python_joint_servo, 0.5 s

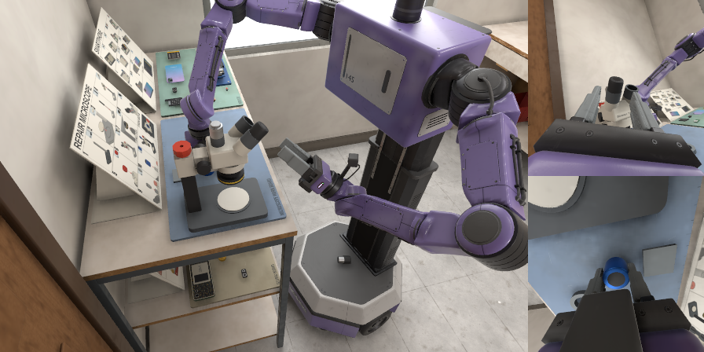R joints 103 40 49 96 -63 -67 -8, 511 -216 875, 0 0 -100, 97 -24 0, 43. L joints 69 52 58 125 105 -86 -35, 389 42 1078, 54 -64 55, -55 -76 -35, 52. Torso joints 812. Base. Camera 739 575 1607, -34 -63 -70, -88 48 0
right.servo_j([1.800, 0.690, 0.856, 1.669, -1.105, -1.167, -0.135])
right.gripper.move(0.043)
left.servo_j([1.204, 0.903, 1.004, 2.180, 1.827, -1.499, -0.612])
left.gripper.move(0.052)
torso.move(0.812)
base.move(0.000, 0.000, 0.000)

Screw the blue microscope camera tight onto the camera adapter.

right.servo_j([1.883, 0.714, 0.879, 1.716, -1.033, -1.257, -0.216])
right.gripper.move(0.039)
left.servo_j([1.229, 0.854, 1.051, 2.172, 1.887, -1.454, -0.652])
